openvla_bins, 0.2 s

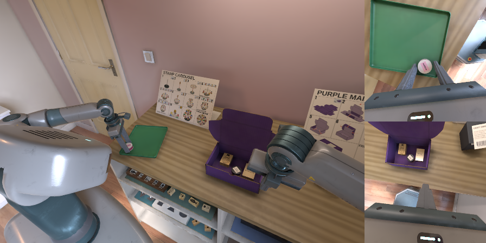R 256 200 608, 14 57 81, 87 32 -37, 0. L -295 133 1061, 24 76 61, 10 61 -79, 58. Base. Camera 755, -10 -78 -62

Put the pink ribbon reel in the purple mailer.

128 128 128 128 128 128 0 128 128 128 128 128 128 115 128 128 128
